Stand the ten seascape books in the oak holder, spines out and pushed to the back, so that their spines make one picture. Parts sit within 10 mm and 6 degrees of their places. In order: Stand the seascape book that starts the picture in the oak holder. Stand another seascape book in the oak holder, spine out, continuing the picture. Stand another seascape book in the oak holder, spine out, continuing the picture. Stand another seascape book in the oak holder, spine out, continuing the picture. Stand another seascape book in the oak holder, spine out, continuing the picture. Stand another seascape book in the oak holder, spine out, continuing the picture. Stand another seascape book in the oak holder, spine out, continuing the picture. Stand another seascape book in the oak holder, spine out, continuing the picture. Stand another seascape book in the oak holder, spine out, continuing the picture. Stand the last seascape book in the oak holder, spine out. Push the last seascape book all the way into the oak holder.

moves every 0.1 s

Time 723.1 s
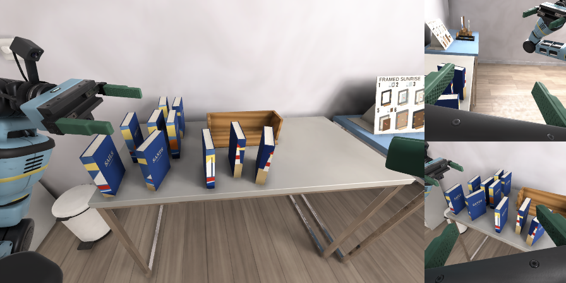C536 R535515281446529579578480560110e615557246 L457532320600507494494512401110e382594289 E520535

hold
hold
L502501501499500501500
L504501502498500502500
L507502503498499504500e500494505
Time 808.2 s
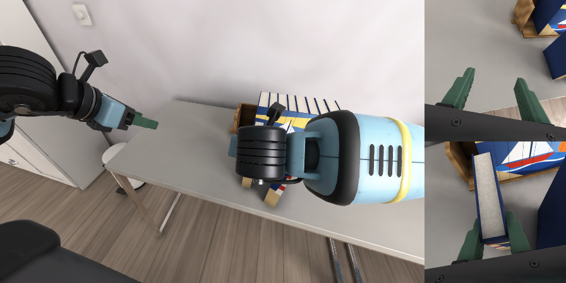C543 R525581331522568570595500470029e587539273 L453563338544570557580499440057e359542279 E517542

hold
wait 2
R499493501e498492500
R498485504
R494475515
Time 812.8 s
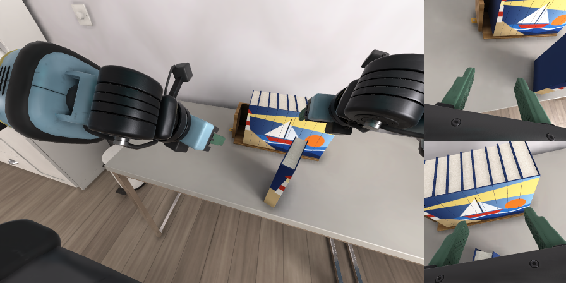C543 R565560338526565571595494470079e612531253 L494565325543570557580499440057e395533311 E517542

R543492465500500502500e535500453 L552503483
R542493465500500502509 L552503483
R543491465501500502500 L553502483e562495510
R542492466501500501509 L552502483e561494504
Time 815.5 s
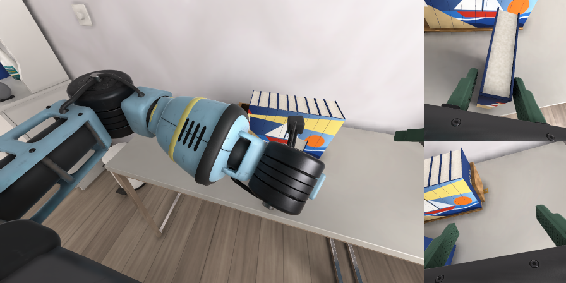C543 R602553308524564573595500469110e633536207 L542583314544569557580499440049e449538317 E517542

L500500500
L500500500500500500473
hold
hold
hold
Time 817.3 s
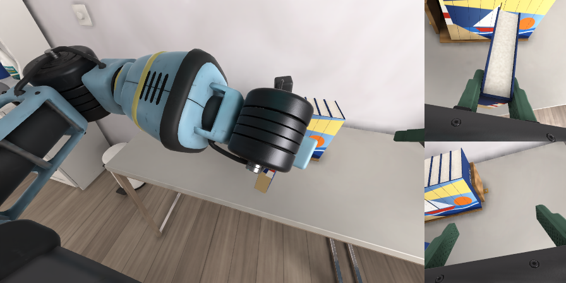C543 R602553308524564573595500469110e633536207 L531565319542570559582499443033e440530318 E517542

L467464528501493499500
L468468534501491499500e469487497
L469471538501490500500e471487496
L470473539501491500500e474491496
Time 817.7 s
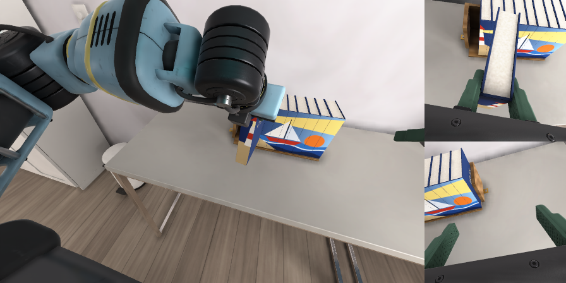C543 R602553308524564573595500469110e633536207 L519554332534570563588499452033e426524317 E517542

L475475543501490499500e482492496
L482480548501489499500
L494488550501492500500
L505495551501495500500
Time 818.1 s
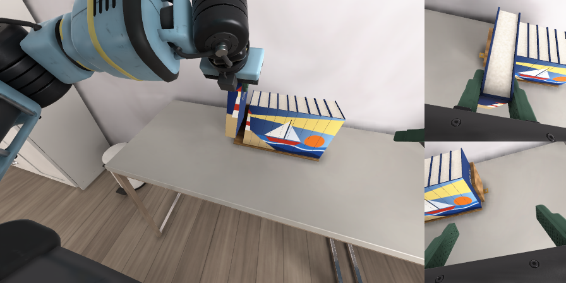C543 R602553308524564573595500469110e633536207 L512546355525570567594499466033e422522316 E517542

L515502549501497500500
L521506542501498500500
L519507530501498500500
L514504519
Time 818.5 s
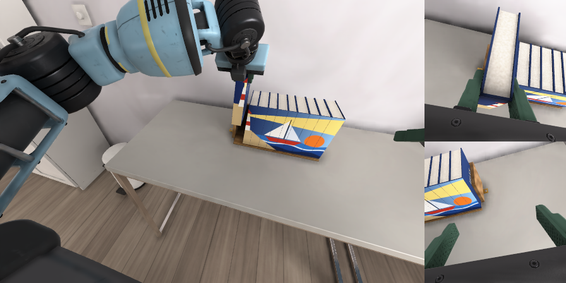C543 R602553308524564573595500469110e633536207 L519549371522571567595499470033e432525317 E517542

L507502508
L503500501501500499500
hold
hold
hold
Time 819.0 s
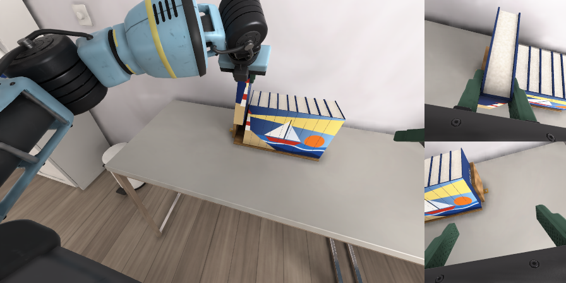C543 R602553308524564573595500469110e633536207 L520550373522570567595499470033e435526317 E517542

L504500499
L506503499502501500500
L505506499
L503508499
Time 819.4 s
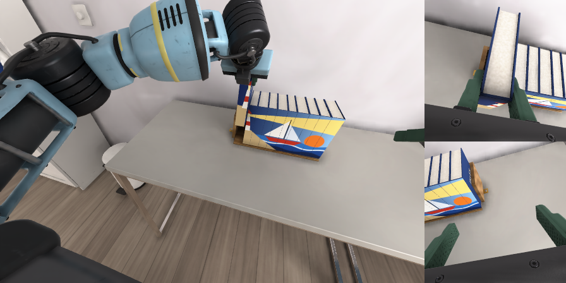C543 R602553308524564573595500469110e633536207 L522551372523570568595500469033e436527317 E517542

L501514499e498504501
L500521499e498507502
L500532499e496514503
L500540499
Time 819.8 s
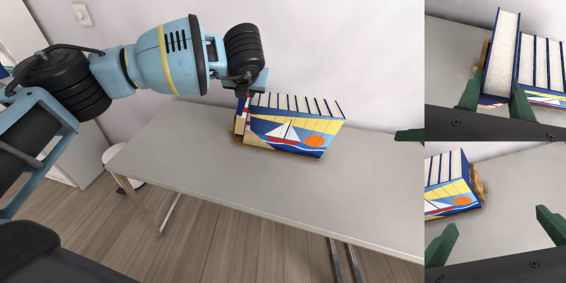C543 R602552308524564573595500469110e633536207 L522563372523570568595500469033e435530318 E517542

L500544499
L501540500
L501531499
L501520499500500500512
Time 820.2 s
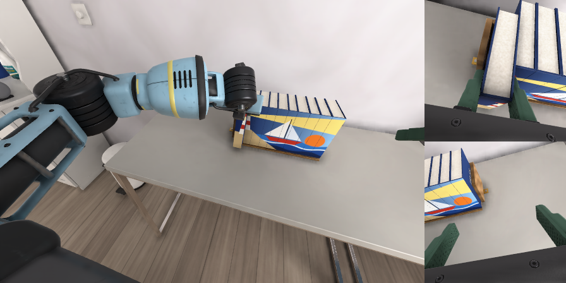C543 R602552308524564573595500469110e633536207 L522579372522570568595500469033e434539319 E517542

L500509499
hold
hold
L500501500
hold
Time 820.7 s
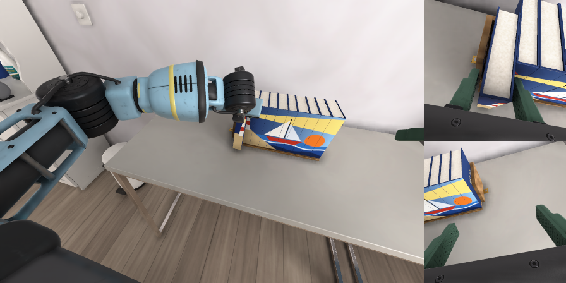C543 R602552308524564573595500469110e633536207 L522580372523570568595499469045e434540319 E517542

hold
hold
L498502493
L496504485
L493508477e490500500
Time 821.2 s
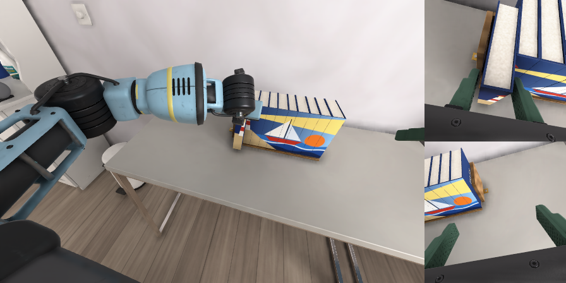C543 R602552308524564573595500469110e633536207 L522581369523569568595499469045e433541319 E517542

L492514474499500500463e489502500
L494520481
L497524492
L500518501
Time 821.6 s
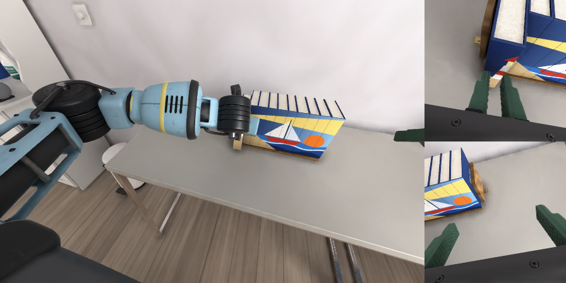C543 R602553308524564573595500469110e633536207 L519589361523570568595499469009e430544320 E517542

L502512506
L505505513
L506502518
L506501522
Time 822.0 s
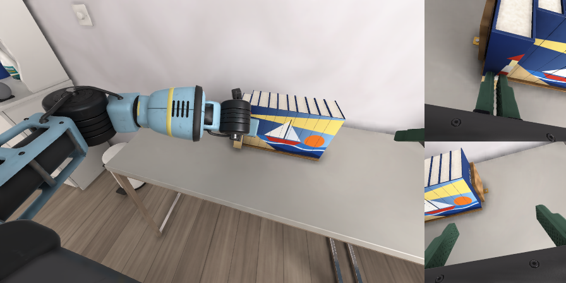C543 R602553308524564573595500469110e633536207 L521592365523570568595499469006e432546320 E517542

L507500522
L506500518
L504500513
L502500508
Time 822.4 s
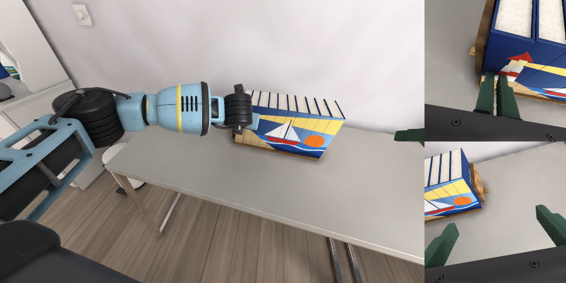C543 R602553308524564573595500469110e633536207 L523593373523570567595499469006e436547320 E517542

L501499503
hold
hold
L498498497e497495500
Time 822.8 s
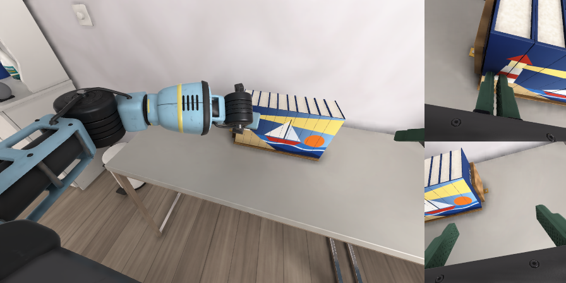C543 R602553308524564573595500469110e633536207 L524592373523570567595499469006e436547320 E517542

L495495489
L490490476
L484486467500500500518
L475481468
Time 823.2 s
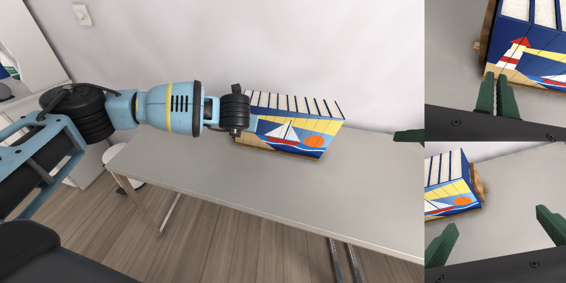C543 R602553308524564573595500469110e633536207 L520590366523570568595499469006e430545320 E517542

L466480476500499500540
L458480488500499500530e459488495
L454481497500500500540e455488492
Re500499499 L453482501500500500528e454489488
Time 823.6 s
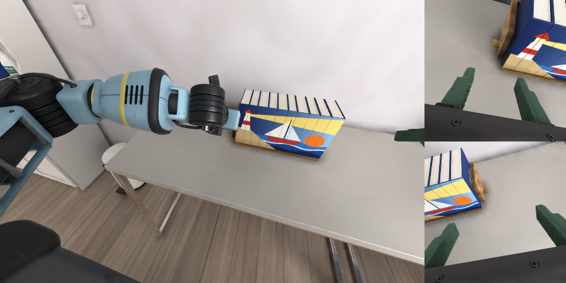C543 R602552308524564573595500469110e633536207 L502579358523569568595499469064e413539318 E517542

L453481502500500500537
L456480503
L459485502499500501518
L469488502
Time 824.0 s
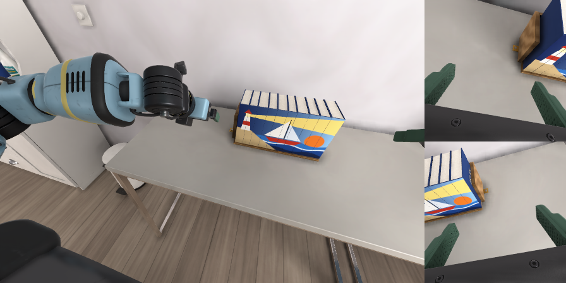C543 R602553308524564573595500469110e633536207 L485573359523569568595499469108e395537311 E517542

L481492501
L491496500
L498499500
hold
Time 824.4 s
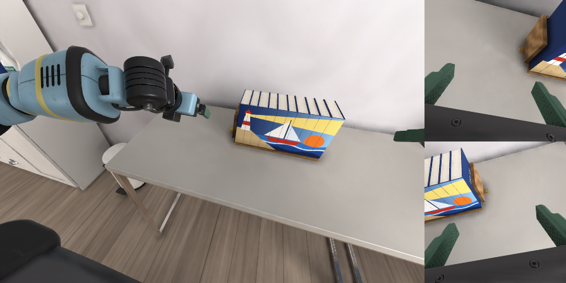C543 R602553308524564573595500469110e633536207 L478570359523570568595499469110e390537309 E517542

hold
hold
hold
hold
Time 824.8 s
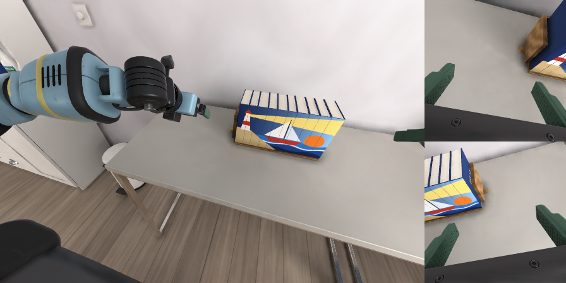C543 R602553308524564573595500469110e633536207 L478570360522570568595499469110e390537309 E517542

hold
hold
hold
hold
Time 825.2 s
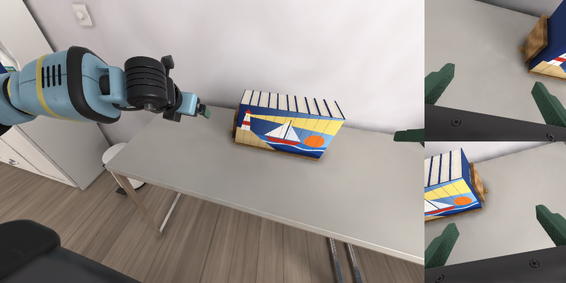C543 R602553308524564573595500469110e633536207 L478570360522570568595499469110e390537309 E517542

done
